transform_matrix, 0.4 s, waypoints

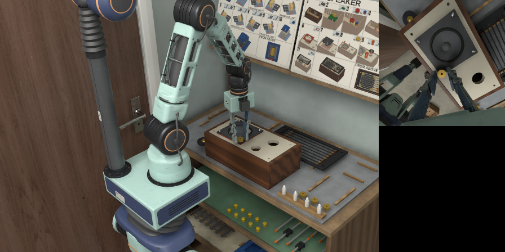R 397 52 151, 0 0 -100, 94 -34 0, 31. Base. Camera -675 -999 1090, 54 67 -51, 75 -65 -7
matrix: 0.335 0.942 0.001 0.397 0.942 -0.335 -0.001 0.052 -0.001 0.001 -1.000 0.151; gripper: 0.031
base: 0.000 0.000 0.000

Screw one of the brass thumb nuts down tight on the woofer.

matrix: -0.509 0.861 0.001 0.396 0.861 0.509 -0.001 0.053 -0.001 0.001 -1.000 0.151
